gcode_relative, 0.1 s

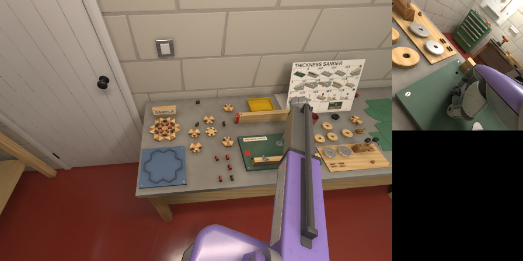R 695 -140 26, 0 0 -100, -77 -64 0, 9, tips 18 28 104, 18 67 105, 6 36 87, -9 32 78, -19 32 70. Base. Camera 27 196 831, 57 20 -80, 33 -94 0

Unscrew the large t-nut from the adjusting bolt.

G91 G1 X0.0 Y0.0 Z0.0 A0.0 B0.0 C0.0 S4.9
M100 (index) 0.0 -1.1 -1.0
